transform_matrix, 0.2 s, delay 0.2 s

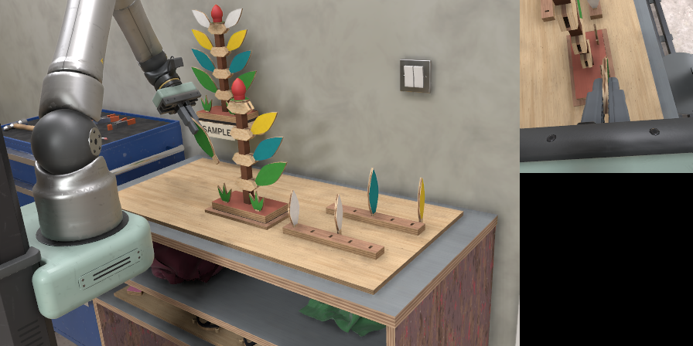R 481 152 227, -6 -68 -73, -100 9 0, 4. Base. Camera -467 -902 593, 70 63 -33, 65 -76 -8
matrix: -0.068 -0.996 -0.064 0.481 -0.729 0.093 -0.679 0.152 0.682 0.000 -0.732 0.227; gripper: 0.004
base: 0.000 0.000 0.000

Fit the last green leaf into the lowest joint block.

matrix: -0.001 -1.000 0.004 0.515 -0.572 -0.003 -0.820 0.167 0.820 -0.003 -0.572 0.172; gripper: 0.000
base: 0.000 0.000 0.001
